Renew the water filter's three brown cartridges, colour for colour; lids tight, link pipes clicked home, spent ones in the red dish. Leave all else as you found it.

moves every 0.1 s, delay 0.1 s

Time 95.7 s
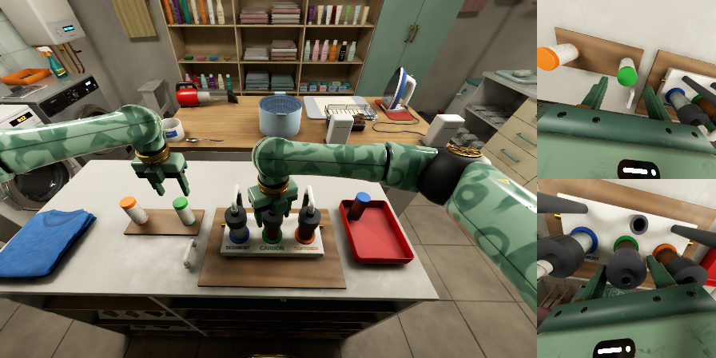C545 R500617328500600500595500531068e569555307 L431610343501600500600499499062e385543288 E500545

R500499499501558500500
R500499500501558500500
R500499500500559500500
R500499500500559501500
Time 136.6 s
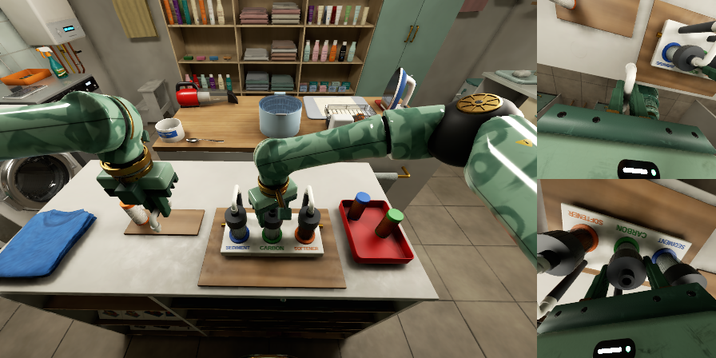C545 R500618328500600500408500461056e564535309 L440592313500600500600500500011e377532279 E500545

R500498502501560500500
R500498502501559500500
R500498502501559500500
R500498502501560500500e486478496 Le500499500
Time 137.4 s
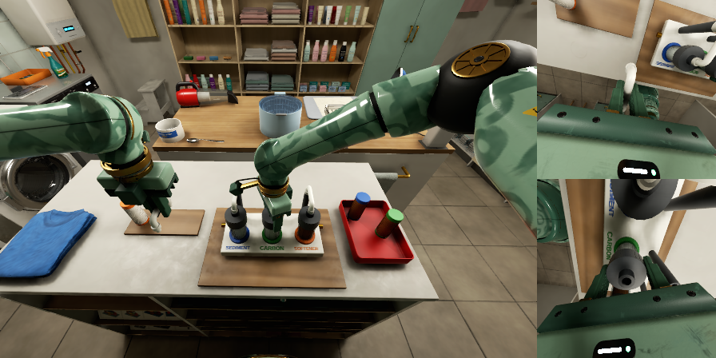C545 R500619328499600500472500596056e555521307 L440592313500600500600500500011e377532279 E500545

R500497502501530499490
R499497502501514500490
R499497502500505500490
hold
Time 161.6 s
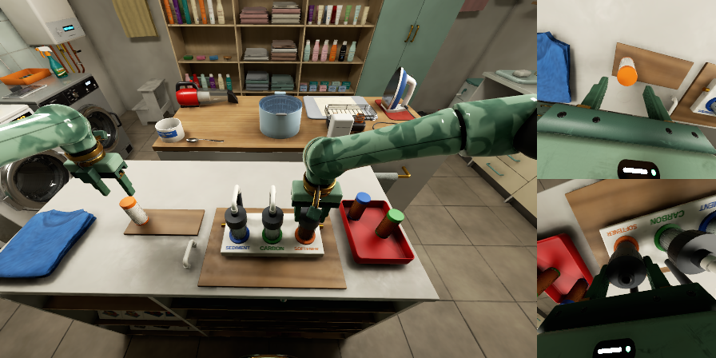C545 R525617328499600501400499492057e586531304 L391611343501600500600499500062e373544274 E500545

R501500498500441499500
R501500498500442499500
R502500498500442499500
R502500498500442499500
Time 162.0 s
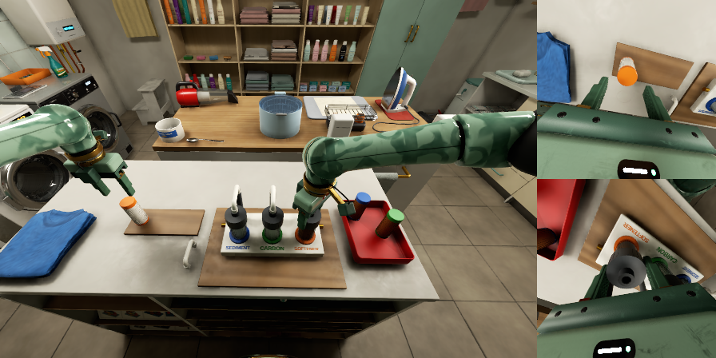C545 R525617328499600500439500421057e589537303 L391611343501600500600499500062e373544274 E500545

R502501498500442499500
R502501499500442499500
R502501499500441499500
R502501499500441499500
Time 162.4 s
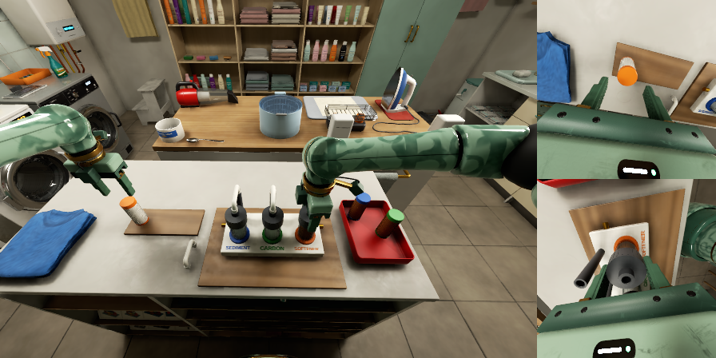C545 R525616328499600500519500402057e591542303 L391611343501600500600499500062e374544274 E500545

R502501499500442499500
R502501499500443499500
R502501499500442500500
R502501499500442500500
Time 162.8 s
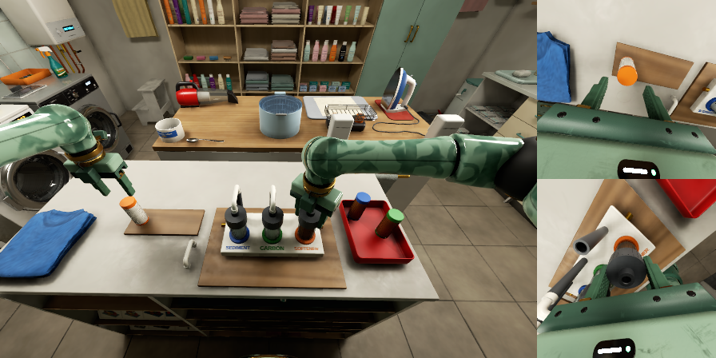C545 R525616328499600500586501449057e592547302 L391611343501600500600499500062e373544274 E500545

R501501499500442499500
R501501499500442499500
R501501499500442500500
R501501499500442500500
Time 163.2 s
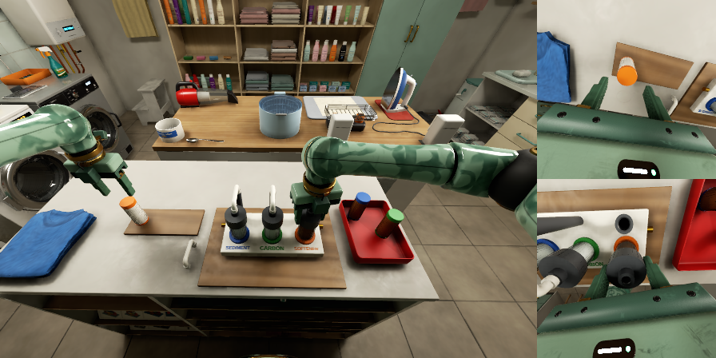C545 R525616328499600500595501530057e592552301 L391611343501600500600499500062e373544274 E500545

R501501499500442500500
R500501499500442500500
R500501499500442499500
R500501499500447499500
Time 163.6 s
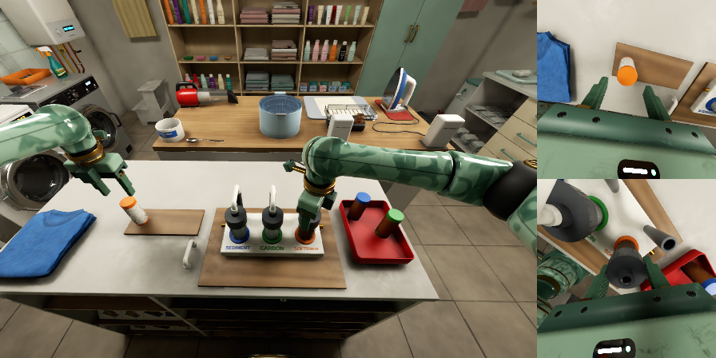C545 R525616328499600500541500591057e593556300 L391611343501600500600499500062e373544274 E500545

R500501499500462500500
R499501498500473500500e497520495
R498501497500479499500e488552486
R499501498500484500500e483560482
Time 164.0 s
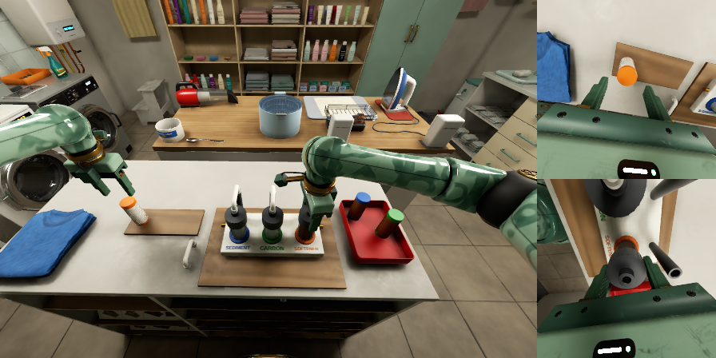C545 R525616328499600500483499599057e592562299 L391611343501600500600499500062e373544274 E500545

R500502498
hold
hold
hold
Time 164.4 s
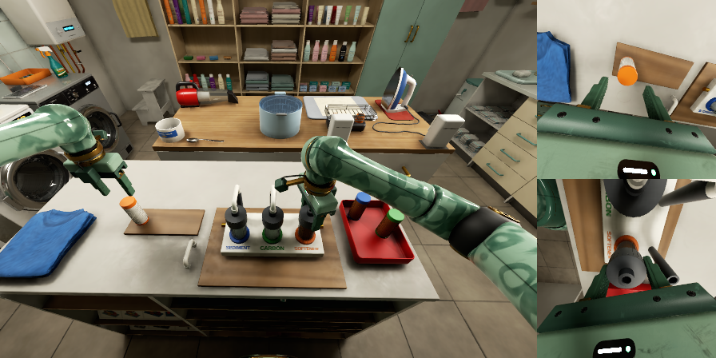C545 R525616328500600501469499595057e588576294 L391610343501600500600499500062e374544274 E500545

R499502498500500500511
hold
hold
hold
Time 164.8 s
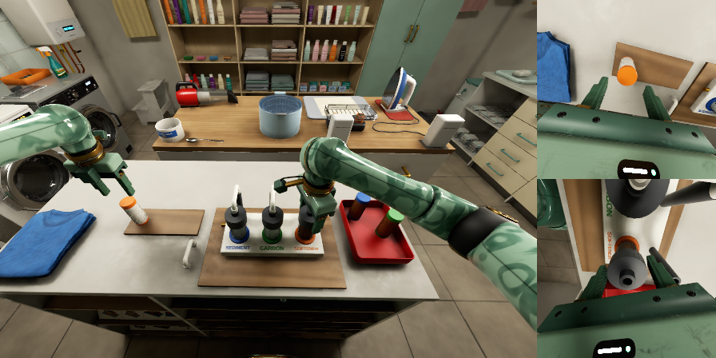C545 R525616328500600500469500595068e588576294 L391610343501600500600499500062e373544274 E500545

R500499499500509501500
R500499499500524500500e502497500
R501499500500540500500
R500499500500551500500
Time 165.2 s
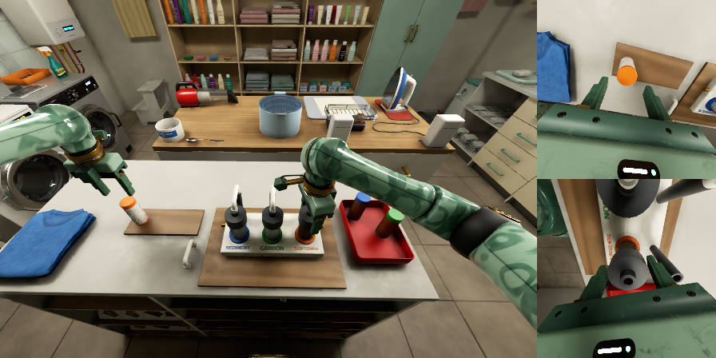C545 R525616328500600500484500599068e588576294 L391610343501600500600499500062e373544274 E500545

R500500500501557500500
R500499500501558500500
R501499500501559500500e504490503
R501499499500559500500
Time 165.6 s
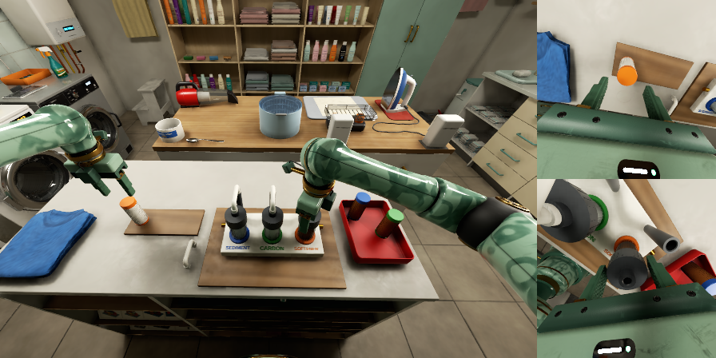C545 R525617328500600501559500581068e590571296 L391611343501600500600499500062e373544274 E500545

R500500499500560501500
R500499500500560500500
R500499500501560500500
R500499500501560500500
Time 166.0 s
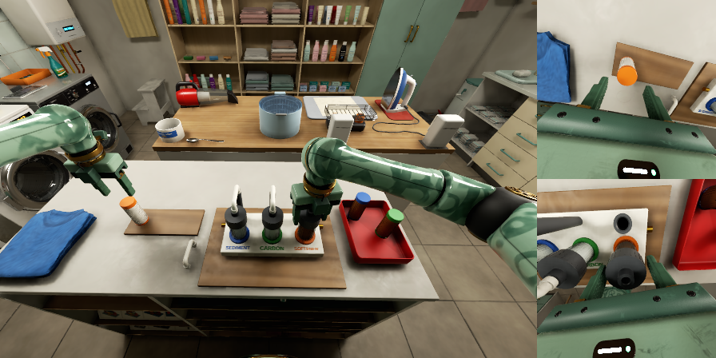C545 R525617328500600500600500508068e591566298 L391611343501600500600499500062e373544274 E500545

R500500499500559500500
R500499500500559500500e501492502
R500499500500559500500
R500500499500559500500
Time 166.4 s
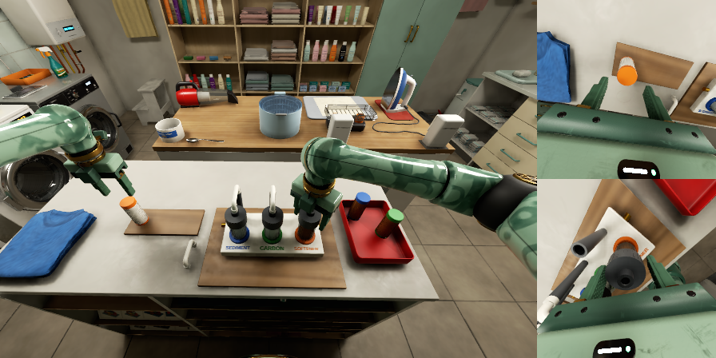C545 R525616328500600500570500429068e592562299 L391611343501600500600499500062e373544274 E500545

R500499499500559500500
R500499500501559500500
R500499500501559500500
R500500499500559500500
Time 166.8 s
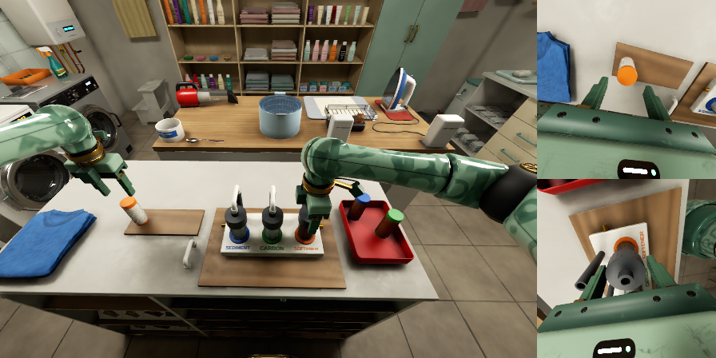C545 R525617328500600500492500400068e592557300 L391611343501600500600499500062e373544274 E500545

R500500499500560501500
R500499500500560501500
R501499500500559500500
R500499500500559500500
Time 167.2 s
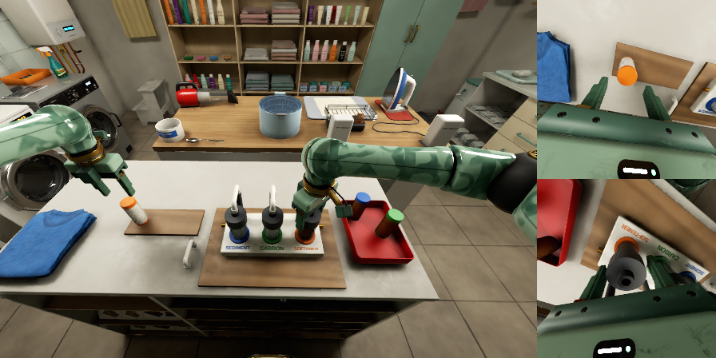C545 R525617328499600500419500442068e592552301 L391611343501600500600499500062e373544274 E500545

R500499500501559500500e499492502
R500499499501559500500
R500500499500559501500
R500499500500560501500
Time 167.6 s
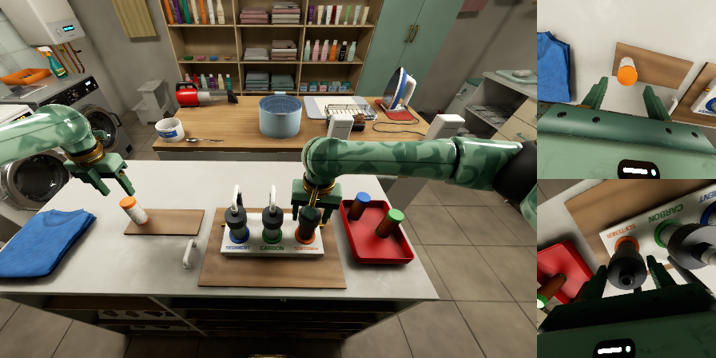C545 R525616328500600501403500523068e592547302 L391610343501600500600499500062e373544274 E500545

R501499499500555500500
R500499499500548500500
R500500500500533500500
R500500500500515500500
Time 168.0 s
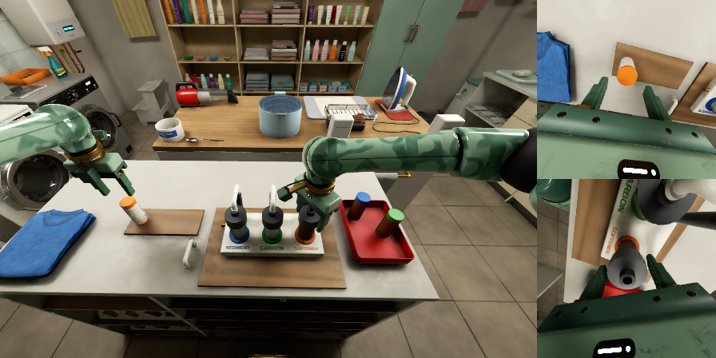C545 R525616328500600500448500586068e591542303 L391610343501600500600499500062e373544274 E500545

R500499499500504500460
R500499499500500500460
R500499500500499500460
R500500499501499500490
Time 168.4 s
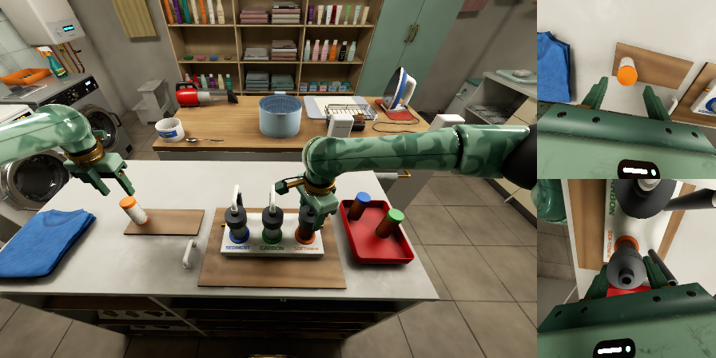C545 R525616328500600500461500592057e590541303 L391610343501600500600499500062e373544274 E500545

R500500499500491500490
R500499499500475500490
R500499499500459500500
R500499499500447500500
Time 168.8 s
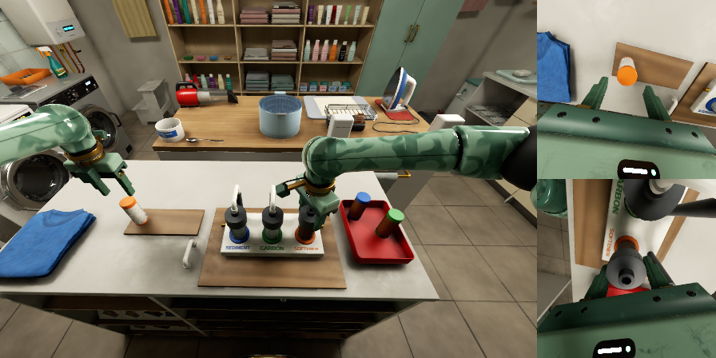C545 R525616328500600500447500585057e591542303 L391610343501600500600499500062e373544274 E500545

R500499499500442500500
R500499498500439500500
R501499498499439500500
R501499498499439500500e502515497
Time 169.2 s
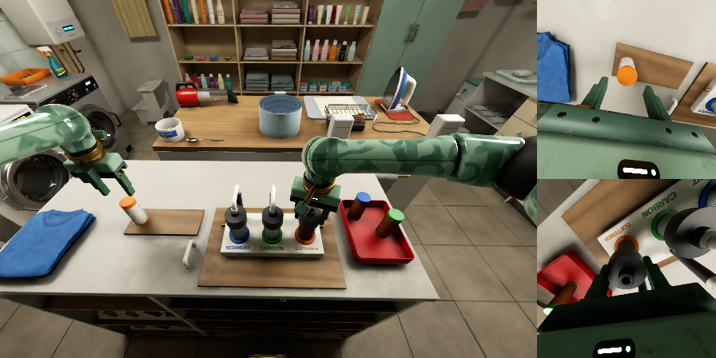C545 R525616328500600501402499519057e592547302 L391610343501600500600499500062e373544274 E500545

R501499498499439500500
R501499498500439499500
R501499498500440499500
R501499498499439499500
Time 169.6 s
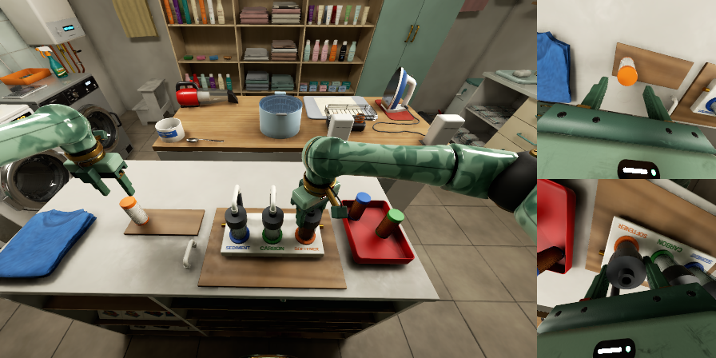C545 R525616328499600501423500436057e592552301 L391611343501600500600499500062e373544274 E500545

R501499498500439499500
R501499498500439499500
R502499499500440499500
R502499499500439499500e500514496
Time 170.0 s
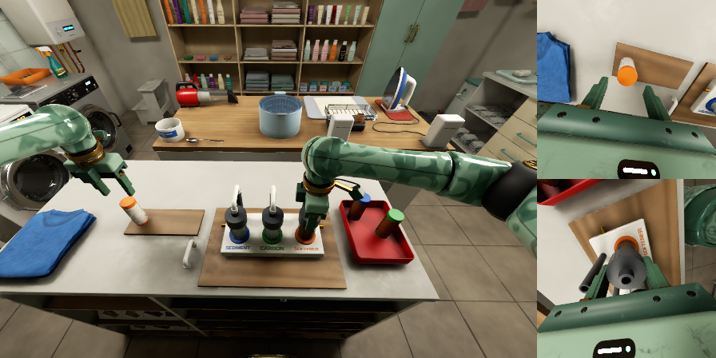C545 R525616328499600500500500400057e592557300 L391611343501600500600499500062e373544274 E500545

R502499499500439499500
R501499499500439499500
R501499499500440499500
R501499499499440499500
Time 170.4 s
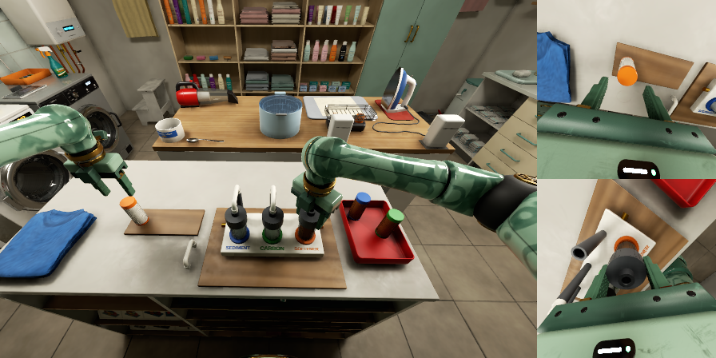C545 R525616328499600501578501437057e592562299 L391611343501600500600499500062e373544274 E500545

R501499499499439499500
R501499499499439499500e497514496
R501499499499439499500
R501499499500439499500
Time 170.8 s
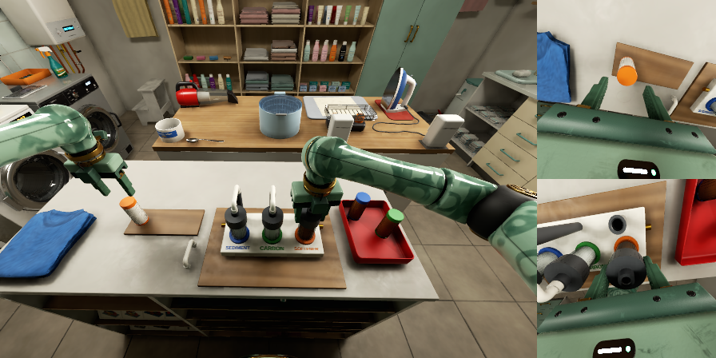C545 R525616328499600501598501520057e591567297 L391611343501600500600499500062e373544274 E500545

R500499499500439499500
R500499499500439499500
R500499499500439499500e494513496
R500499499500439499500
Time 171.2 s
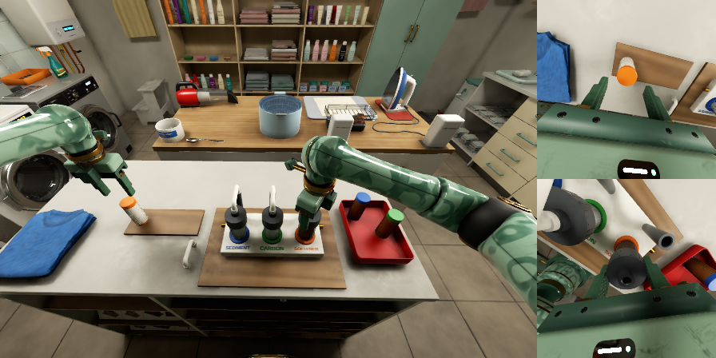C545 R525616328499600500546500589056e590572295 L391611343501600500600499500062e373544274 E500545

R500499498500446499500
R500499498500458500500e492515495
R499499498499467500500e480533487
R499500498500479500500e478534486
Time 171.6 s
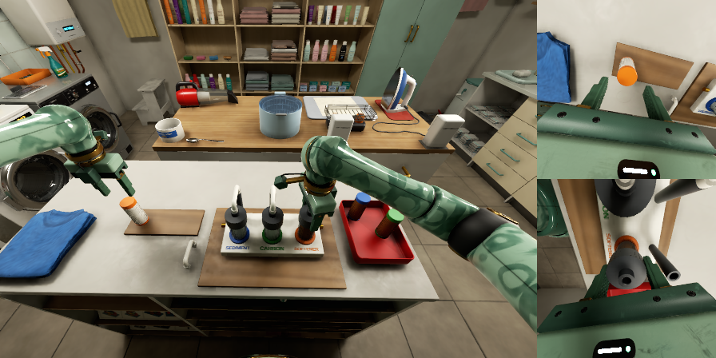C545 R525616328499600501472499596056e587578293 L391611343501600500600499500062e373544274 E500545

R500501498500491499500
R500498498
R500496498
R499495498
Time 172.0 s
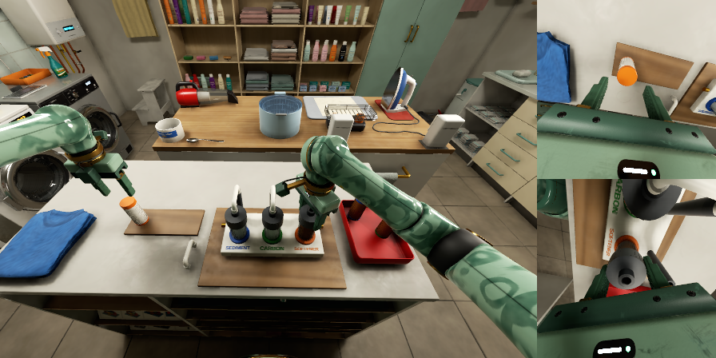C545 R525615328500600501454499589056e582586290 L391611343501600500600499500062e373544274 E500545

hold
hold
R501500500
hold
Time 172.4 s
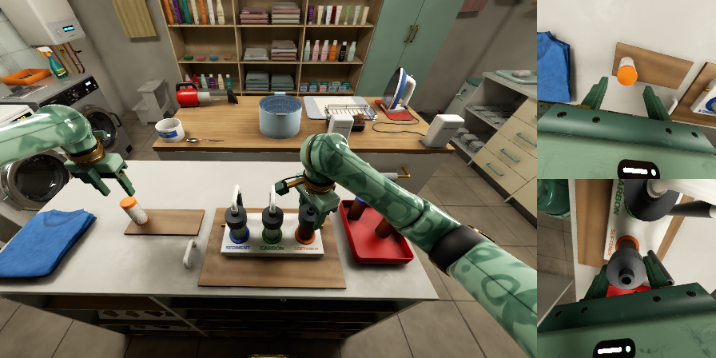C545 R525614328500600500454500589056e582585291 L391611343501600500600499500062e373544274 E500545

R500493499
R500483499
R500480492500505500500
R500485481500512501500
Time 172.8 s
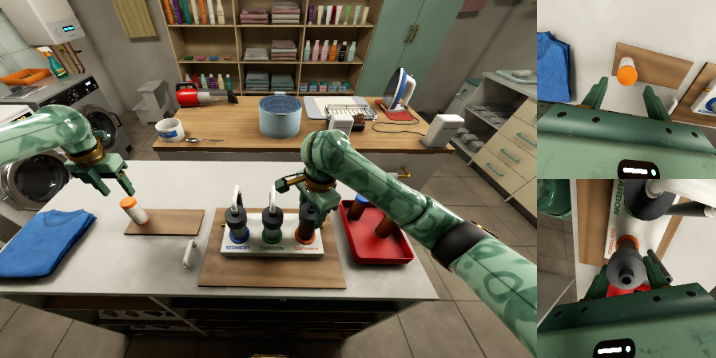C545 R525611328500600501455499589056e584582293 L391611343501600500600499500062e373544274 E500545

R499493463500523501500e518489499
R500501448500533500500e521491495
R500513446499534500500
R500525456499528500500
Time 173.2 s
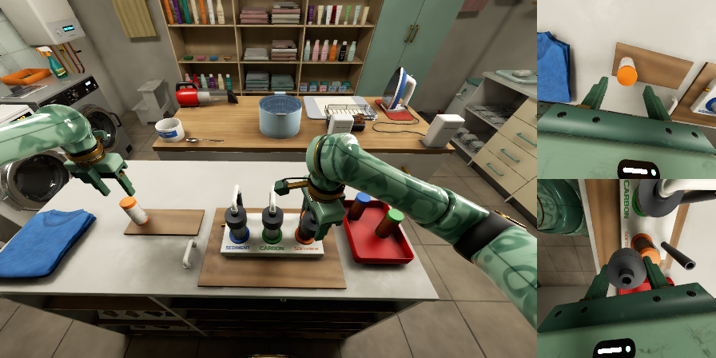C545 R525608314500600502484498599056e591576293 L391611343501600500600499500062e373544274 E500545

R500542472499517500500
R500556487499507500500
R500559495e493549460
R500555498
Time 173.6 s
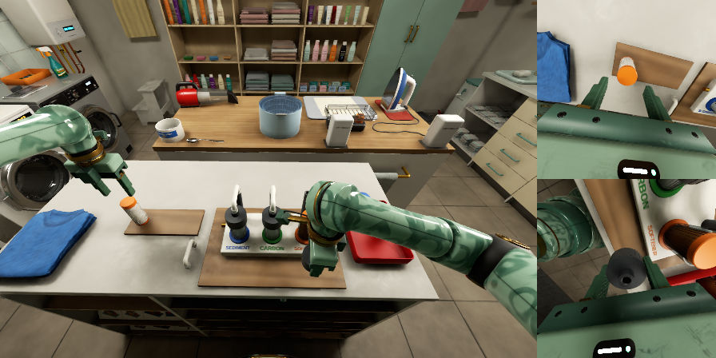C545 R525624302500600500511500599056e593587284 L391611343501600500600499500062e373544274 E500545

R501543498
R501527499
R500513500
R500505500501500500510
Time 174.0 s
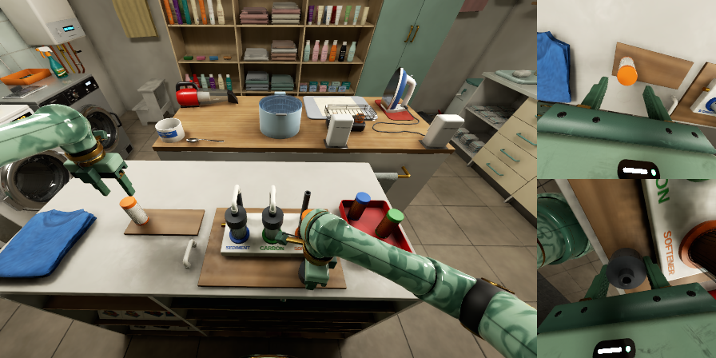C545 R525642301500600500512500599056e591599272 L391611343501600500600499500062e373544274 E500545

hold
hold
hold
hold
R500494500
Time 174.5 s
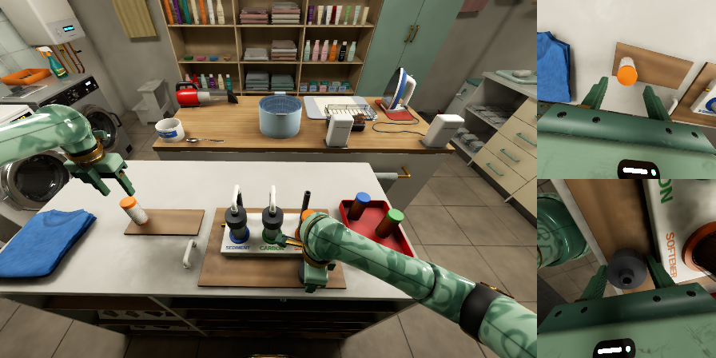C545 R525644301500600501512499599066e590600271 L391611343501600500600499500062e373544274 E500545

R500487500
R500473500
R500459500
R500448501
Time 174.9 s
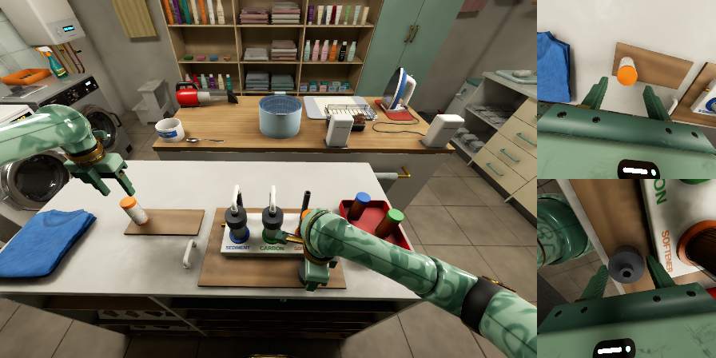C545 R525638301500600501512499599066e591597274 L391611343501600500600499500062e373544274 E500545

R500444501
R500446505
R500452510499500500497e501461527
R500463521
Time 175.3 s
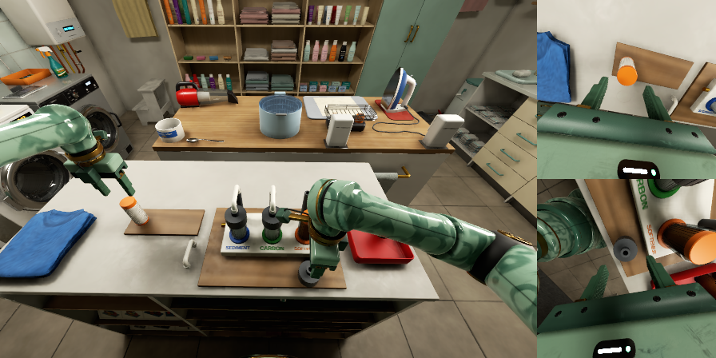C545 R525616302500600501511499599066e594581288 L391611343501600500600499500062e373544274 E500545

R500475534499501500497
R501486544
R501493548500500500500
R501497541
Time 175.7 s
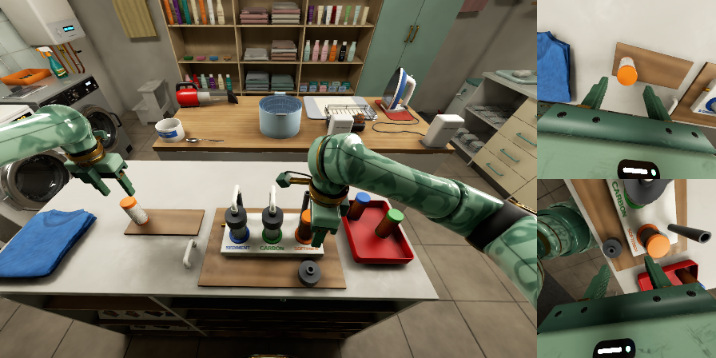C545 R525605315500600500512500599061e592571295 L391611343501600500600499500062e373544274 E500545

R500499528e487504504
R500499515
hold
hold
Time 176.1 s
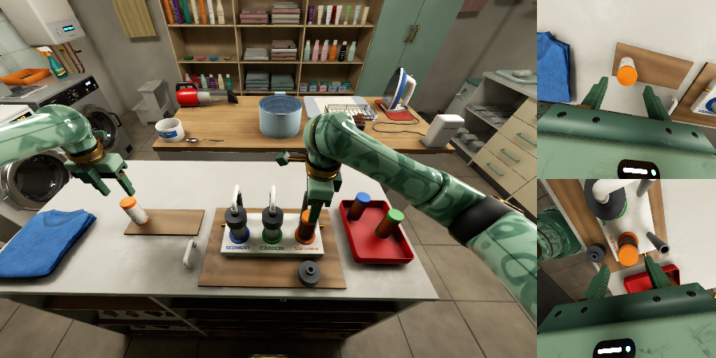C545 R525604328500600500512500599061e587572297 L391611343501600500600499500062e373544274 E500545

hold
R501505500 L501505500500500500497
R501511500 L501512500500500500496
R500519500 L501520501
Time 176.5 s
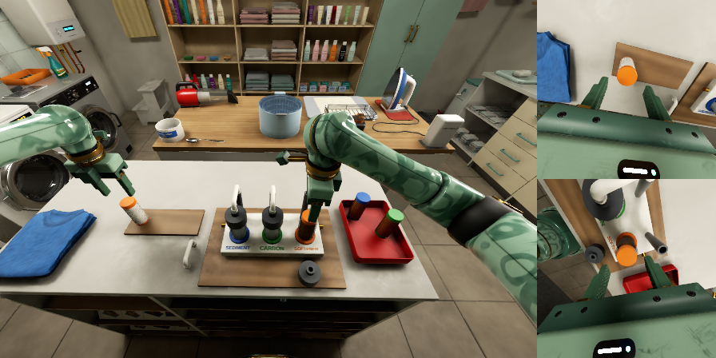C545 R525604328500600500512500599061e587572297 L391611343501600500600499500059e374545274 E500545

R500523500 L501524501
R500521500 L501522500e503505503
R500515500 L500515499
R500507499 L500507499
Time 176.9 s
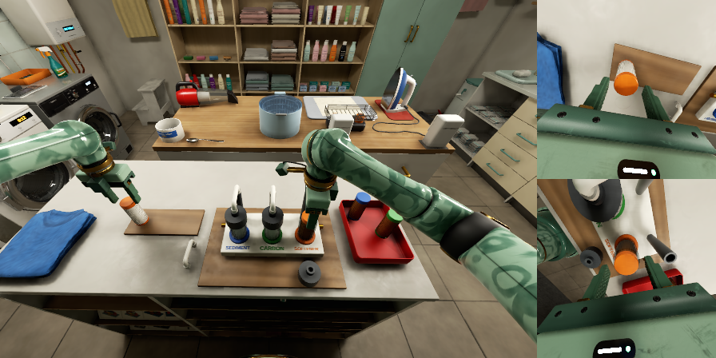C545 R525613328500600500512500599061e585580293 L391621344501600500600499500058e375548276 E500545

R500503499500500500460 L501503499500500500460
R501500500500500500460 L501499500500500500460
R501499500500500500460 L500499500500500500460
R500499499501500500490 L500499500500500500490
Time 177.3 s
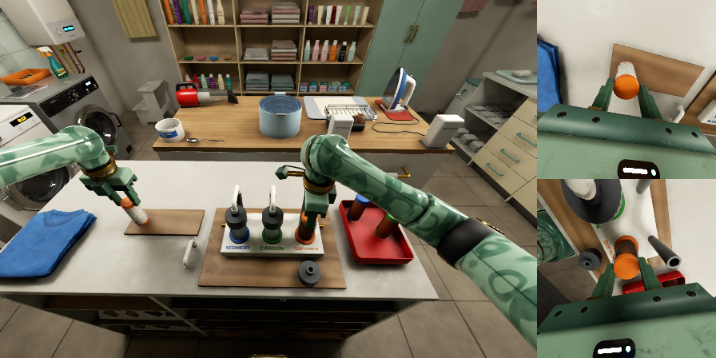C545 R525615328500600500512500599041e585581292 L392623344501600500600499500041e375548276 E500545

R500498499501500500490 L500498499500500500490
R500491500500500500490 L500490499500500500490
R500480500 L500480500
R500464500 L500463500
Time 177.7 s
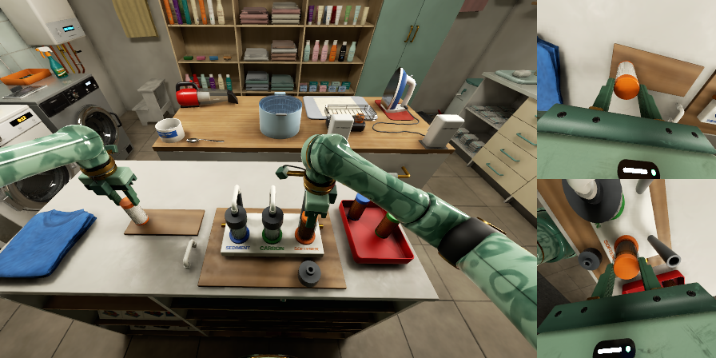C545 R525614328500600501512499599041e585580293 L391621344501600500600499500041e375548276 E500545

R500451500 L500449499
R501446500 L500440499
R505451500500502500500 L502441498500500500500
R517467500500508500500 L512455494
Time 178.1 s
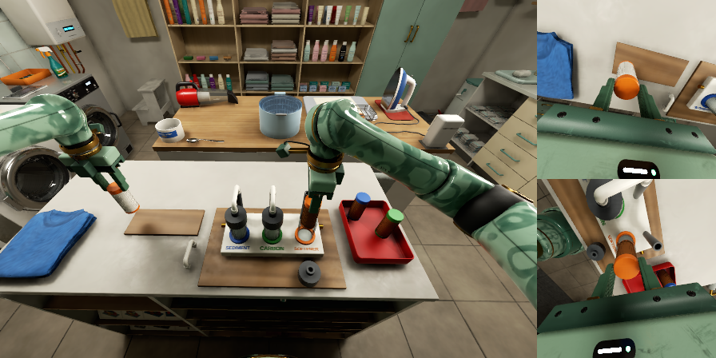C545 R525596328500600501512499599041e588565300 L391602344501600500600499500041e373541274 E500545

R532485499500514500500 L524472489
R547499497500518500500 L539486482
R556506494500519501500 L550495476
R560511491499516500500 L557499473500500500500
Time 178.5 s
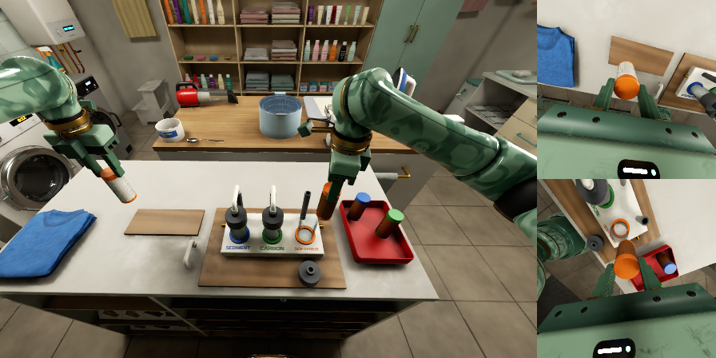C545 R537588328500600501529499596041e599556296 L401589340500600500600500500041e373536273 E500545

R560514489499514500500 L558500472
R559515488500512499500 L558500473
R560516488500512499500 L559501473e513490517
R560516488500512499500 L559501472
